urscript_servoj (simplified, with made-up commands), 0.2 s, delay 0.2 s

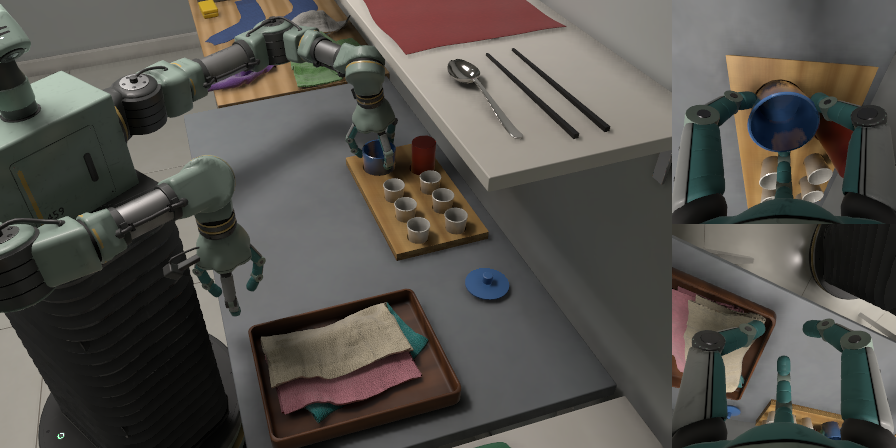R joints 104 5 -94 89 -109 105 90, 461 60 114, 0 0 -100, -76 64 0, 50, tips 0 -33 147, 29 16 146, -29 17 146. L joints 84 90 -79 100 -139 119 60, 354 605 59, -1 17 -99, -2 99 17, 70, tips 0 42 146, 37 -20 146, -39 -22 146. Torso joints 245. Base. Camera 1114 -369 899, -52 55 -65, 76 64 -6
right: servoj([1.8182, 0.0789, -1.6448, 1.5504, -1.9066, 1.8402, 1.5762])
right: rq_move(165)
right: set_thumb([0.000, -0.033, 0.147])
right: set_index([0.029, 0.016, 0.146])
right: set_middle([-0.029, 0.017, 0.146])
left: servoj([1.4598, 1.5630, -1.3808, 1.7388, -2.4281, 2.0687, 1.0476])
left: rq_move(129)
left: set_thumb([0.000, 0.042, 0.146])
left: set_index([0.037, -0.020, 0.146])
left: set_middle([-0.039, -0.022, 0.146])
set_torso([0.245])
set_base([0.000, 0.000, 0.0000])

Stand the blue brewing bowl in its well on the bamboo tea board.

right: servoj([1.8178, 0.0781, -1.6455, 1.5489, -1.9066, 1.8404, 1.5752])
right: rq_move(164)
right: set_thumb([0.000, -0.033, 0.146])
right: set_index([0.028, 0.016, 0.146])
left: servoj([1.4556, 1.5636, -1.3819, 1.7388, -2.4243, 2.0609, 1.0521])
left: rq_move(117)
left: set_thumb([0.000, 0.047, 0.146])
left: set_index([0.040, -0.022, 0.146])
left: set_middle([-0.043, -0.024, 0.146])
set_base([0.000, 0.000, 0.0004])
